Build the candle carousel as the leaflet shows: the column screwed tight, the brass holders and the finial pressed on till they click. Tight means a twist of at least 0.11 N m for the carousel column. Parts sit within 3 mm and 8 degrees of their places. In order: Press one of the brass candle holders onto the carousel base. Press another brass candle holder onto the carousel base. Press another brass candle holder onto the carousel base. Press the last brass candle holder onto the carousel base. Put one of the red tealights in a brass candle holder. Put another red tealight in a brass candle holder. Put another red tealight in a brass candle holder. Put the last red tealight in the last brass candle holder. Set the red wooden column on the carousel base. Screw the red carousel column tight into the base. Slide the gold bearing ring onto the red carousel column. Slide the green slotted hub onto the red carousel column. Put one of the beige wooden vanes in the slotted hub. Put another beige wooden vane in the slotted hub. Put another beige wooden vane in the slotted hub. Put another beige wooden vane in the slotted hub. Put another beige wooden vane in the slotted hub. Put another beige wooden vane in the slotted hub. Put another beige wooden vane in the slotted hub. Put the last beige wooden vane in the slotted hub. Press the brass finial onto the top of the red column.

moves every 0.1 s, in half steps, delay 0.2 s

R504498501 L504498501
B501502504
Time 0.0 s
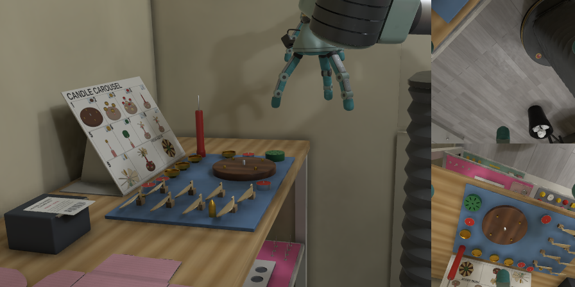C513 R567516569500600500453500412142t500418647i571541647m429541647e615470619 L548533481500600500547500588142t500582647i571459647m429459647e547493414

B505507513
B510514527
B516521540
B520528553
B524534564
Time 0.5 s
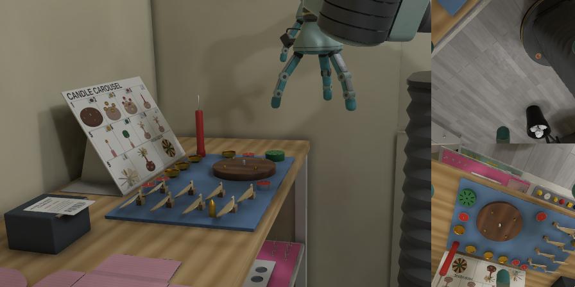C513 R561516564500600499457499410142t500418647i571541647m429541647e608470616 L547533475500600500543500590142t500582647i571459647m429459647e547493409

B526539573
B528543579
B529545582
B529545583
B528544582
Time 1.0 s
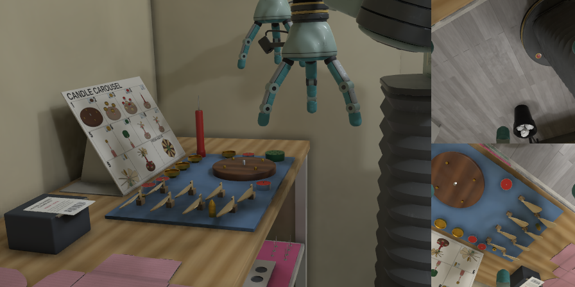C513 R530517527500600500480500402142t500418647i571541647m429541647e567470592 L537534438500600500521500598142t500582647i571459647m429459647e553493376

L504496501 B527542578
B525538571
B522532562
B518526551
B514520538
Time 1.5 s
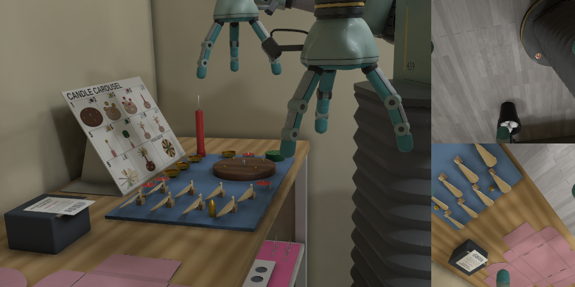C513 R508516479500600500506500400142t500418647i571541647m429541647e526470551 L538534394500600501494499600142t500582647i571459647m429459647e571493338

B509513524
hold
hold
hold
hold
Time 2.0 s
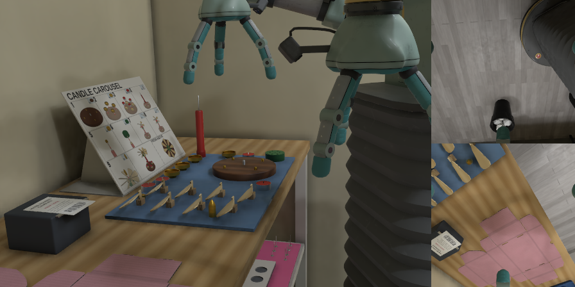C513 R503516460500600500516500401142t500418647i571541647m429541647e512470530 L542534379500600501485500599142t500582647i571459647m429459647e581493324

hold
hold
hold
hold
hold
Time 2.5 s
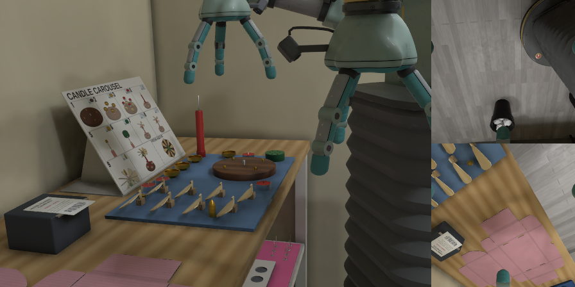C513 R503516461500600500515500401142t500418647i571541647m429541647e512470530 L542533379500600500485500599142t500582647i571459647m429459647e581493324

hold
hold
hold
R500498504t500501500i499500500m501500500
R495502519t500509500i492496500m508496500
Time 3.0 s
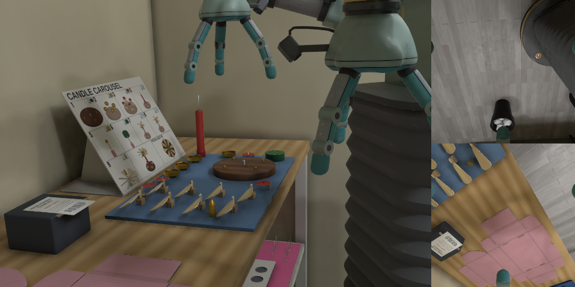C513 R504516461500600500515500401142t500418647i571541647m429541647e512470530 L542533380500600500485500599142t500582647i571459647m429459647e581493324

R487510542t500512500i490494500m510494500
R474524576t500511500i491494500m509494500
R464540604t500508499i491495499m509495499
R455554626t500506500i491495500m509495500
R451562638t500505500i491495500m509495500
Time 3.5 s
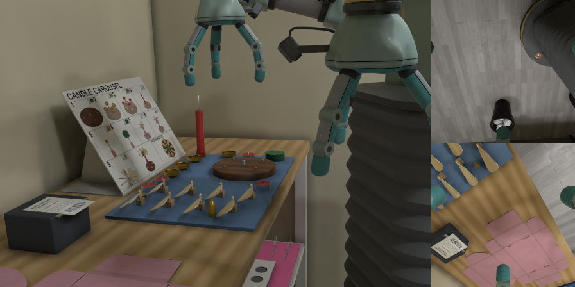C513 R501519468500600500516500401123t500430647i560535647m440535647e512471535 L542533379500600500485500599142t500582647i571459647m429459647e581493324

R450564641t500506500i490494500m510494500
R449564643t500507500i490494500m510494500
R450564641t500508500i490494500m510494500
R448564641t500508500i490494500m510494500
R448566641t500508500i490494500m510494500
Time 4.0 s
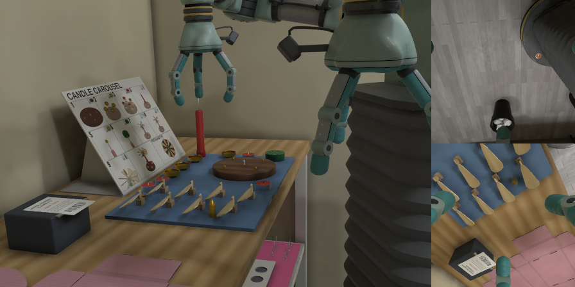C513 R490532496501600500516499401095t500440647i546527647m454527647e518480558 L542533379500600500485500599142t500582647i571459647m429459647e581493324

R447566643t500508500i490494500m510494500
R447566643t500508500i496497500m504497500
R447566643t500511500i495497500m505497500
R448564641t500512500i496498500m504498500
R449564639t500501500i498499500m502499500
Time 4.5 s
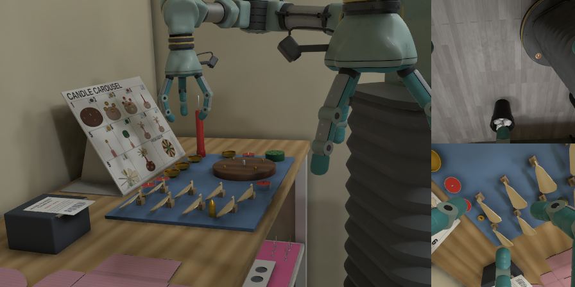C513 R478546525501600500516499401069t500452647i534520647m466520647e528488574 L542533380500600500485500599142t500582647i571459647m429459647e581493324

R451564633t500508498i486492496m514492496
R455562622t500504500i499500500m501500500
R467558596t500511498i489494496m511494496
R478548566t500502501i505503502m495503502
R489530534
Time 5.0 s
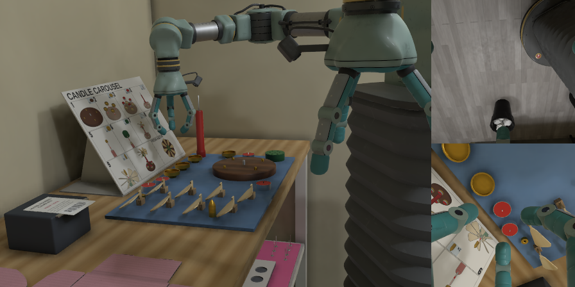C513 R467560553501600499515499401048t500464646i526515646m474515646e532495580 L542533380500600500485500599142t500582647i571459647m429459647e581493324

Rt500497501i507504502m493504502
hold
hold
hold
hold
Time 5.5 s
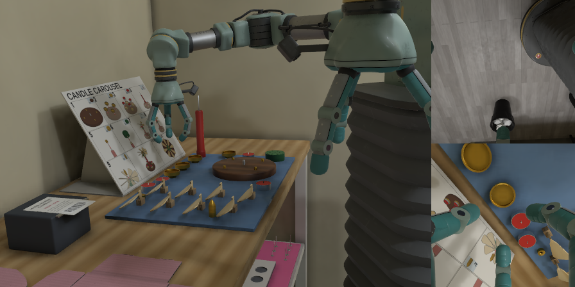C513 R465565559500600500516500401055t500464647i530518647m470518647e532498580 L542533380500600500485500599142t500582647i571459647m429459647e581493324

hold
hold
R505494498
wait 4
R503512499
R500530500
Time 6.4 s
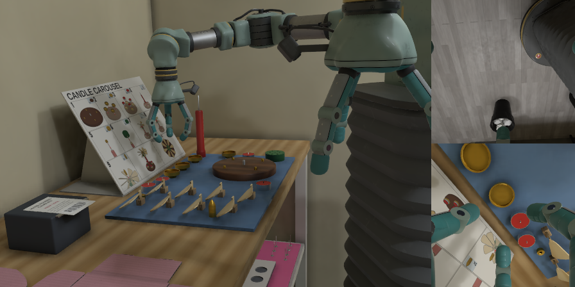C513 R465565559500600500515500401055t500464647i531518647m469518647e532498580 L542533380500600500485500599142t500582647i571459647m429459647e581493324

R500556500
R498570499
R500568500
R500556500
R502534501
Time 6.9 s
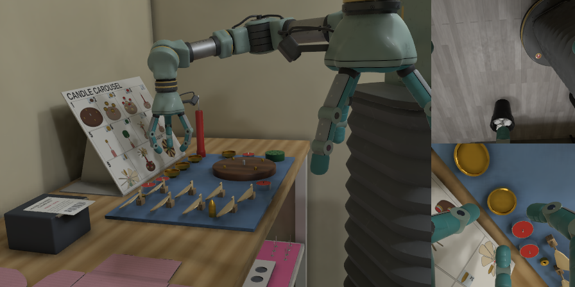C513 R465574559501600500515500401055t500464647i531518647m469518647e532501579 L542533380500600500485500599142t500582647i571459647m429459647e581493324

hold
hold
hold
hold
R502508501
R502520501
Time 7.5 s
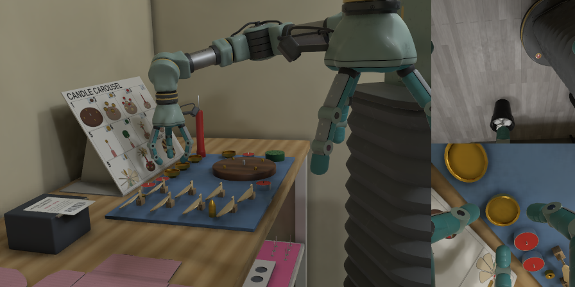C513 R464580559500600500515500401055t500464647i531518647m469518647e531506578 L542533380500600500485500599142t500582647i571459647m429459647e581493324

R502536501
R503542499
R503538499
R503528499
hold
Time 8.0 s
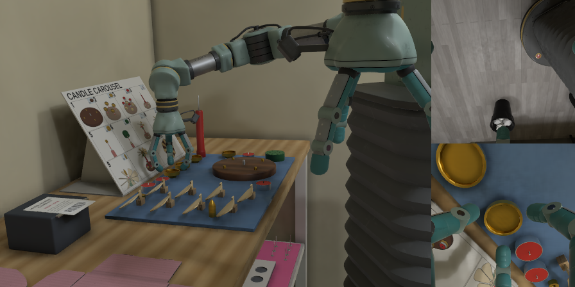C513 R464586559500600500515500401055t500464647i531518647m469518647e530508577 L542533380500600500485500599142t500582647i571459647m429459647e581493324

hold
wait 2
Rt500505500i495497500m505497500
hold
R502498501t500505500
Rt500505500i495497500m505497500
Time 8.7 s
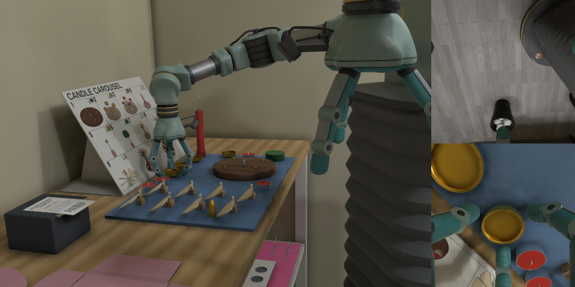C513 R464589559500600500515500401054t500465647i530518647m470518647e530510576 L542533380500600500485500599142t500582647i571459647m429459647e581493324

Rt500505500i495497500m505497500
Rt500505500
Rt500506498i492495497m508495497
Rt500519492i476486487m524486487
Rt500530484i463479474m536479474
Rt500533481i461478470m539477470
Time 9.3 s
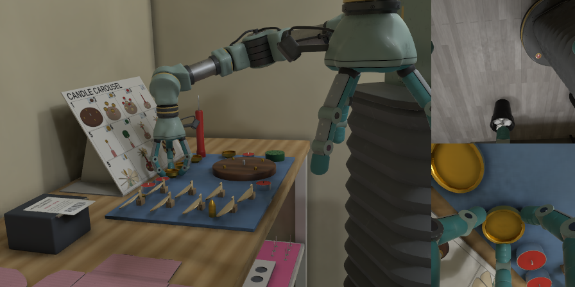C513 R464589559500600500515500401041t500472647i525514647m475514647e530510576 L542533380500600500485500599142t500582647i571459647m429459647e581493324

R504486500i462478472m538477471
R504470500
R520452497t500531483
R547438494
R585438489
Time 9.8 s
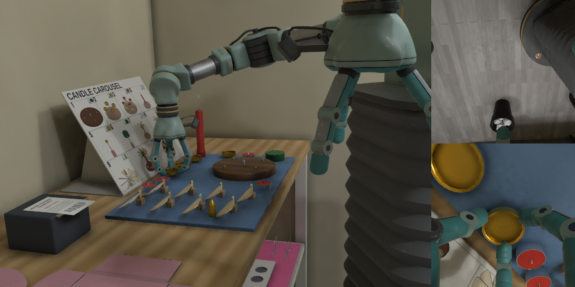C513 R464588559500600500515500401037t500474646i523513646m477514646e530510577 L542533380500600500485500599142t500582647i571459647m429459647e581493324

R616444485
R637456482500500500500
R644464481
R646468479
R646470479
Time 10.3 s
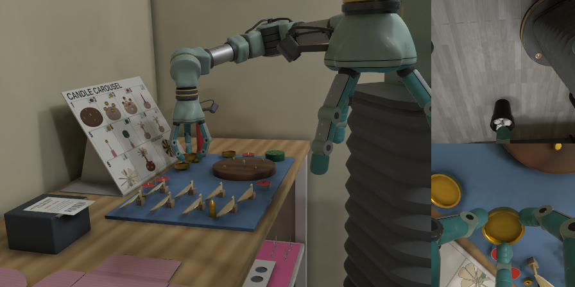C513 R481577557500600500515500401037t500474646i523513646m477514646e543503589 L542533380500600500485500599142t500582647i571459647m429459647e581493324

R644474481
R634478483
R614488485
R585498489
R555506490
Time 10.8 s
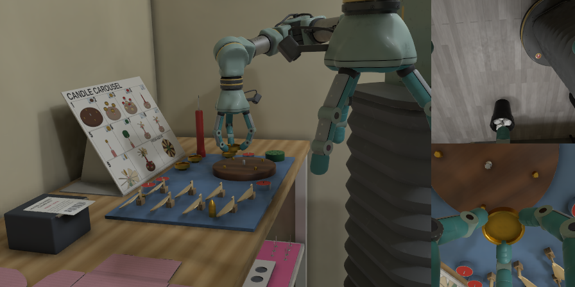C513 R510572553499600500515501401037t500474646i523513646m477514646e562501600 L542533380500600500485500599142t500582647i571459647m429459647e581493324

R529506496
hold
Ri462479473m537475471
hold
hold
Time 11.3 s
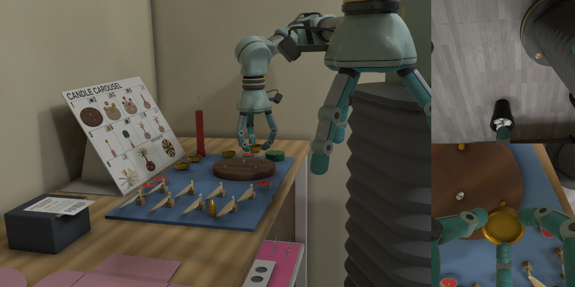C513 R522572552500600500515500401037t500474646i523513646m477514646e569500603 L542533380500600500485500599142t500582647i571459647m429459647e581493324

R502514501
R502530501
R504548501
R504552501
R504544501
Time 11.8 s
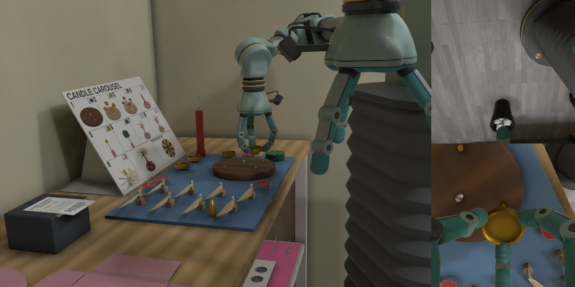C513 R522574552500600500515500401037t500474646i522514646m476514646e568501603 L542533380500600500485500599142t500582647i571459647m429459647e581493324

R503532499
R503522499
R503518499
R502520501e489502496
R502522501e487500495
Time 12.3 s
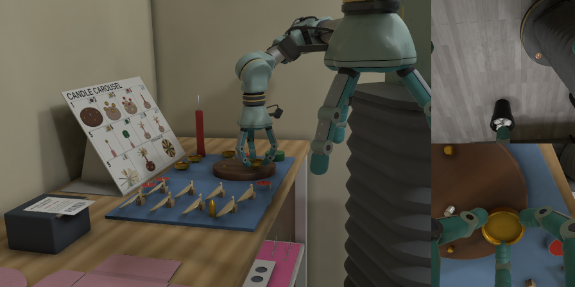C513 R522583552500600500515500401037t500474646i522514645m476514646e567503602 L542533380500600500485500599142t500582647i571459647m429459647e581493324

R502520501i464478474m538477471
hold
Ri463477473m539478472
hold
hold
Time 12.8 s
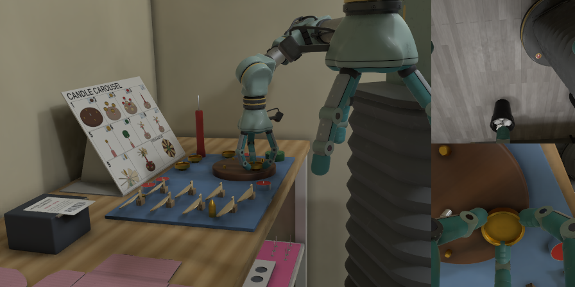C513 R522585552500600500515500401037t500474646i522514645m476513646e566503602 L542533379500600500485500599142t500582647i571459647m429459647e581493324

R502500501
R502492501
R502492501
R502492501
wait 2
Rt500524488i469483481m530481481
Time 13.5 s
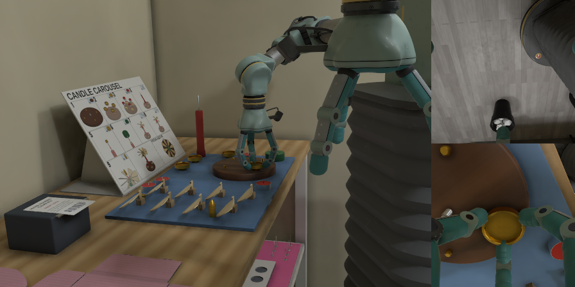C513 R522585552500600500515500401037t500474646i523514646m477514646e566503602 L542533380500600500485500599142t500582647i571459647m429459647e581493324

Rt500509497i488494496m511493496
Rt500499500i501500500m499500500
Rt500498500i502501500m499501500
R503496499t500497500i502501500m498501500
Rt500496500i503501500m498501500
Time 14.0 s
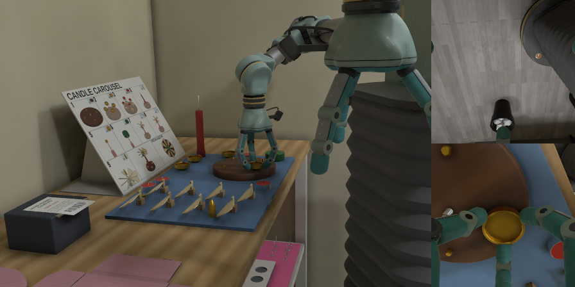C513 R522584552500600500515500401041t500472646i524515647m475515647e566502602 L542533380500600500485500599142t500582647i571459647m429459647e581493324

Rt500494500i505503500m495502500
Ri505502500
hold
hold
R503494499
R502476501
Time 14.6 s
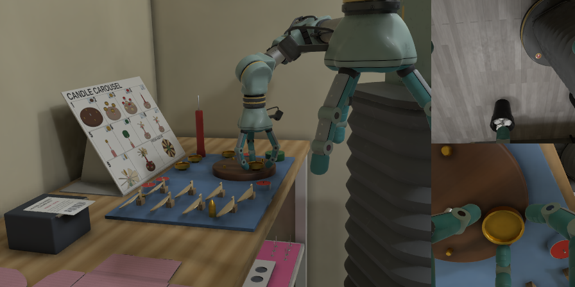C513 R522584552500600500515500401054t500465646i530517647m470518647e566502602 L542533380500600500485500599142t500582647i571459647m429459647e581493324

R500456506500498500500
R489444541500488500500
R477446581500476500500
R463464623500466500500
R455484645500460500500
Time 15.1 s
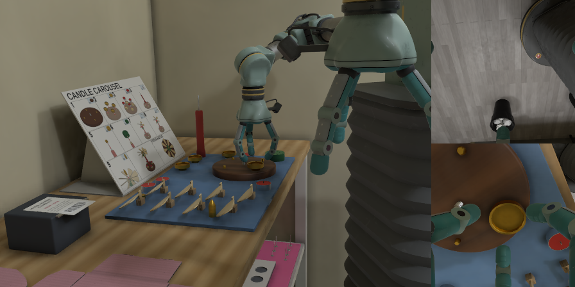C513 R521578555500600500519500402054t500465646i531518647m469518647e568501603 L542533380500600500485500599142t500582647i571459647m429459647e581493324

R452502659500456500500
R449508660500454500500
R453512655502456501500
R456514642502458501500
R467520613501466503500
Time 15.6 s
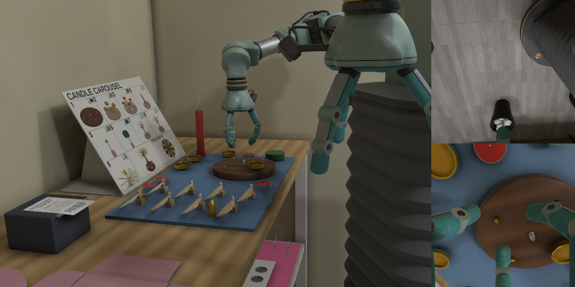C513 R511576586500600499546499411054t500465646i531518647m469518647e576499605 L542533380500600500485500599142t500582647i571459647m429459647e581493324

R477522581501476503500
R488516545501486503500
hold
R500500504502498501500
hold
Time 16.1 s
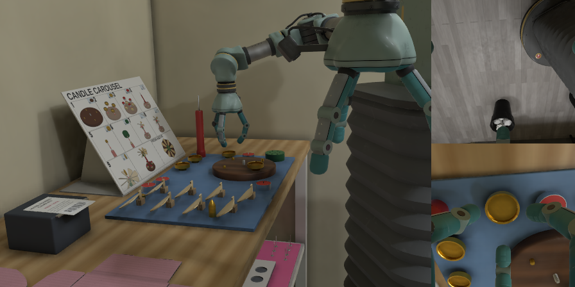C513 R504580605500600499562500422055t500465646i531518647m469518647e573500604 L542533380500600500485500599142t500582647i571459647m429459647e581493324

hold
hold
R503508499
R503520499
R504534500
R503540499
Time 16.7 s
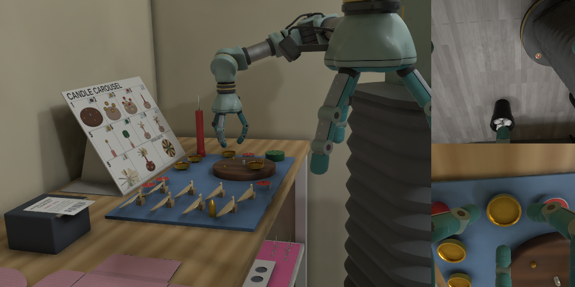C513 R504581606500600500563500422055t500465646i531518647m469518647e572500604 L542533380500600500485500599142t500582647i571459647m429459647e581493324

R503536499
R503528499
R503514499
hold
hold
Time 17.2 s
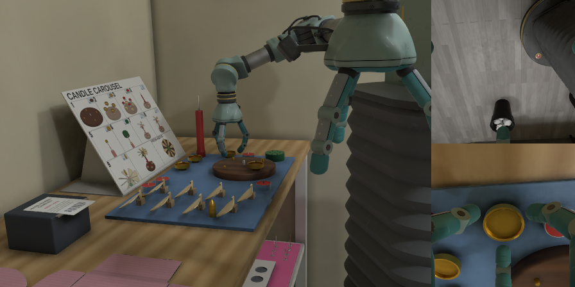C513 R504589606500600500563500422055t500465646i531518647m469518647e570502603 L542533380500600500485500599142t500582647i571459647m429459647e581493324

hold
Rt500504501i496498500m505497500
hold
Rt500504500i496498500
Rt500506500i496498500m505497500
Rt500506500i496498500m505497500
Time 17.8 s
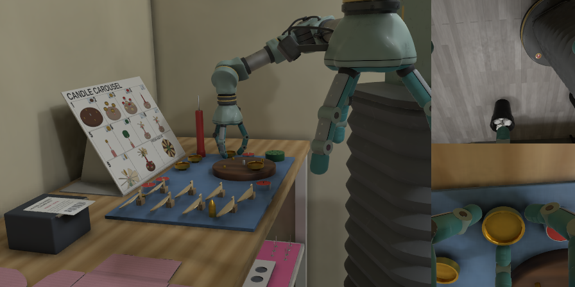C513 R505590606500600500563500422049t500468647i528516647m472516647e570503603 L542533380500600500485500599142t500582647i571459647m429459647e581493324

Rt500505500i496498500m505497500
Rt500506498i493496498m508495497
Rt500518491i477487488m524486487
Rt500530484i464479476m536479474
Rt500532482i461477471m539477470
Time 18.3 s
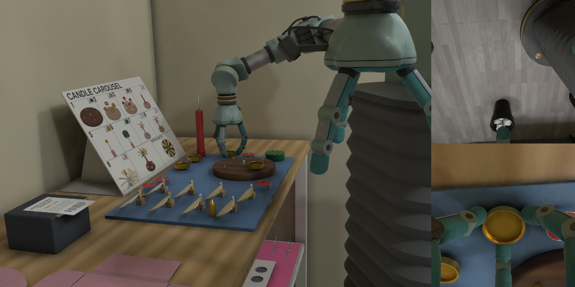C513 R504590606500600500563500422040t500473647i525515647m476514647e570502603 L542533380500600500485500599142t500582647i571459647m429459647e581493324

R503486497t500526487i466481478m534481477
R504466495t500521490i470484483m529484483
R517442478
R538428450
R563426417
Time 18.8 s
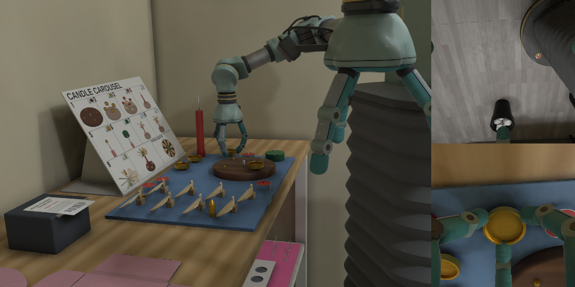C513 R505587605500600500563500422038t500474646i525514646m477514646e570502604 L542533380500600500485500599142t500582647i571459647m429459647e581493324

R581434391
R589446379t500525488i467483480m533481479e560488511
R590456378t500528485i463481475m536480475e550496508 Le496504500
R578472392t500530483i460479472m539478471e533500504
R562488414e516502502
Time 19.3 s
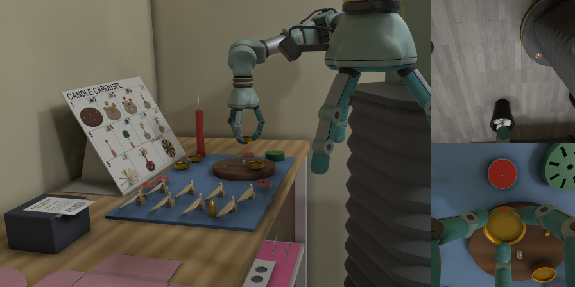C513 R518574587499600501563501422037t500475646i525514646m477513646e583498607 L542533380500600500485500599142t500582647i571459647m429459647e581493324

R542500445e504500500
R524504470t500527485i463480474m537479474e496502499
Rt500521490i469483482m531483481e496502499
Rt500522490i468483481
Rt500525487i465481477m535481477
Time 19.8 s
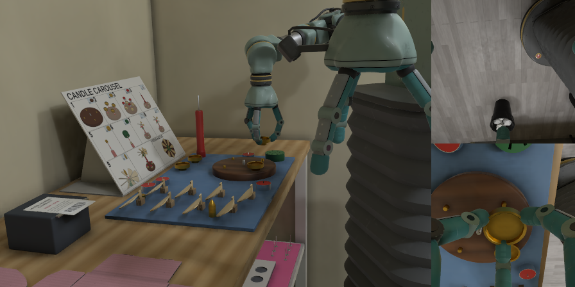C513 R528572573499600500563501422037t500475645i524514646m477513646e588498607 L542533380500600500485500599142t500582647i571459647m429459647e581493324

Rt500528485i462479473m538479473
R501498498t500530483i460479471m539479470
R500514500498500499500m539479471
R500530500497500497500t500524488i465482478m534482478
R499546502t500522490i468483481m532483481
R498550499497500497500t500525488i465481477m535481477
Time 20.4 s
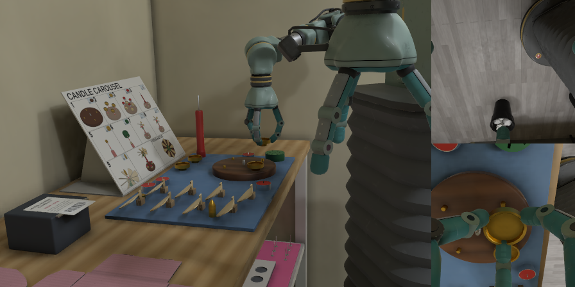C513 R528574573500600500563500422037t500475645i524514646m477514646e588498607 L542533380500600500485500599142t500582647i571459647m429459647e581493324

R500544500t500528485i462479473m538479473
R500532500t500527486i462480474m537480474
R503522499t500522490i468484481m531484481
R503516499t500520491i469485483m530484483
R503520499t500523489i466483479m533482479
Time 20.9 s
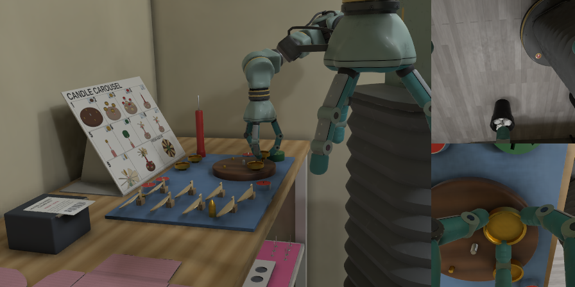C513 R528583573502600498563497422037t500475645i524514646m477514646e584499607 L542533380500600500485500599142t500582647i571459647m429459647e581493324

R503522499t500527486i463481475m536480475
R502522501t500529484i460479471m539479471
Rt500530483i462478473m538478471
hold
hold
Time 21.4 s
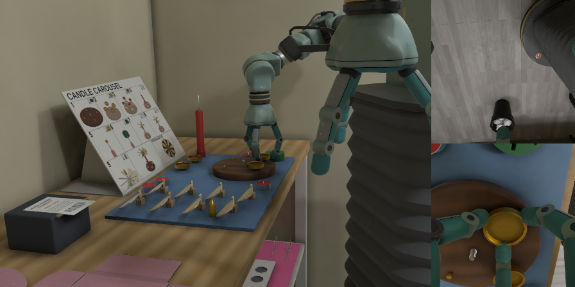C513 R528585573501600498563498422037t500476645i525514646m477514646e583499607 L542533379500600500485500599142t500582647i571459647m429459647e581493325

R503500499
R503492499
R503490499
hold
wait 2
Rt500523489i469483482m531482481
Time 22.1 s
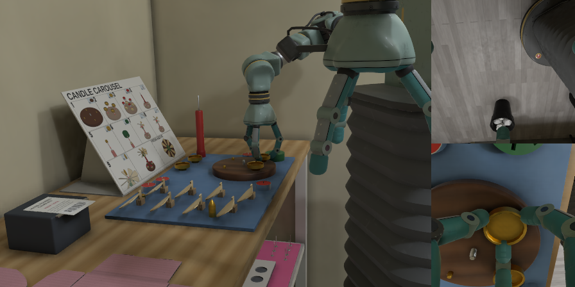C513 R528585573502600498563497422037t500475645i525514646m477513646e584499607 L541533380500600500485500599142t500582647i571459647m429459647e581493325

Rt500508497i488494496m511493496
Rt500499500i501500500m499500500
R503494499t500498500i502501500m499501500
Rt500497499i502501499m498501499
Rt500497499i503501499m497502499
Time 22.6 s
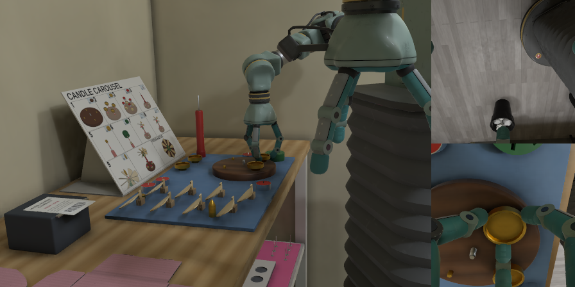C513 R528585573502600498563497422041t500473646i526515647m476514647e584499607 L542533380500600500485500599142t500582647i571459647m429459647e581493324

Rt500493501i504503500m494503500
hold
Ri502502501
Rm499501500
R502494501t500499500
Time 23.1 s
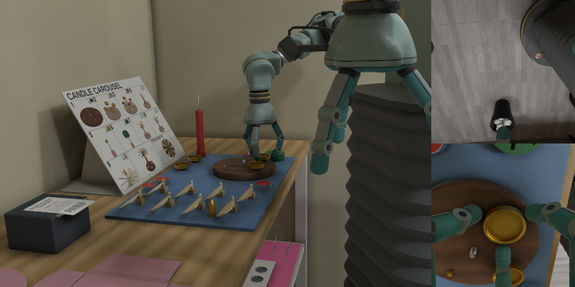C513 R528584573502600498563497422053t500466646i531518646m470517646e584499607 L542533380500600500485500599142t500582647i571459647m429459647e581493324

R502480501
R497460501500498500500
R479438509500490500500
R456424520500482500500
R423422536501468503500
R395430547501458503500
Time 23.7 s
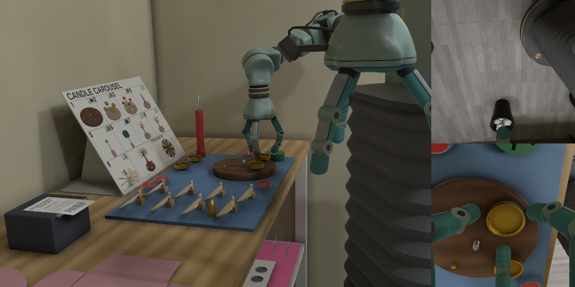C513 R527580574502600498564497423055t500465646i531518647m470518646e585498607 L542533380500600500485500599142t500582647i571459647m429459647e581493324

R379440556501450503500e415502481
R372446557502448501500e403496475 Le502496501
R374450558501446503500e397490468 Le502496501
R374458558501446503500
R381488556503448503500
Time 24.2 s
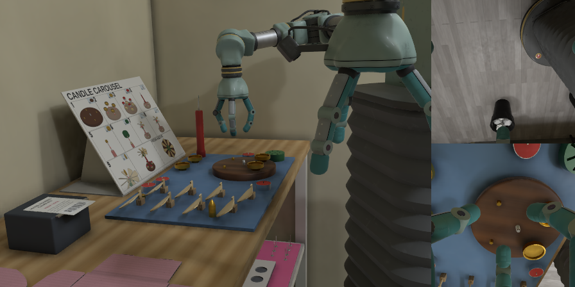C513 R506566583501600498583498444055t500465646i531518647m470518646e573499604 L542533380500600500485500599142t500582647i571459647m429459647e581493324

R390526551503454503500
R418570538504464501500
R448596526504476501500
R478594513
R493576506
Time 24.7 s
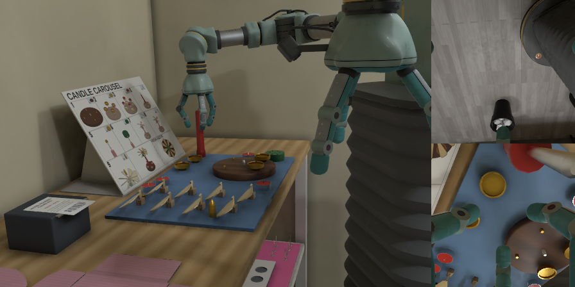C513 R482566594501600499597499475055t500465646i531518647m470518646e552499595 L542533380500600500485500599142t500582647i571459647m429459647e581493324

R502544501
hold
R503502499499500502500
hold
hold
